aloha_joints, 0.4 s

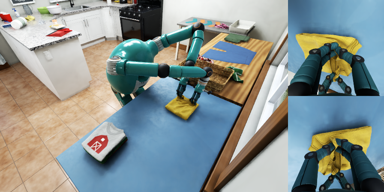R joints 123 -1 -95 27 -83 97 -36, 559 77 830, 0 -35 -94, -1 -94 35, 0, tips 0 -11 145, 12 3 147, -12 4 146. L joints 139 63 -125 122 -74 32 157, 435 85 828, 4 -34 -94, 7 94 -34, 0, tips 0 5 146, 12 -2 146, -12 -4 147. Torso joints 388. Base. Camera 813 -716 1574, -52 54 -66, 74 68 -3
[2.427, 1.100, -2.181, 2.129, -1.297, 0.564, 2.741, 0.00, 0.000, 0.005, 0.146, 0.012, -0.002, 0.146, -0.012, -0.004, 0.147, 2.150, -0.026, -1.656, 0.480, -1.444, 1.700, -0.635, 0.00, 0.000, -0.011, 0.145, 0.012, 0.003, 0.147, -0.012, 0.004, 0.146, 0.388, 0.000, 0.000, 0.000]

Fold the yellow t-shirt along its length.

[2.445, 1.071, -2.196, 2.119, -1.308, 0.602, 2.768, 0.00, 0.000, 0.016, 0.144, 0.012, -0.016, 0.146, -0.012, -0.015, 0.146, 2.146, 0.016, -1.634, 0.553, -1.433, 1.654, -0.599, 0.02, 0.000, -0.017, 0.144, 0.012, 0.015, 0.145, -0.012, 0.016, 0.146, 0.388, 0.000, 0.000, 0.000]
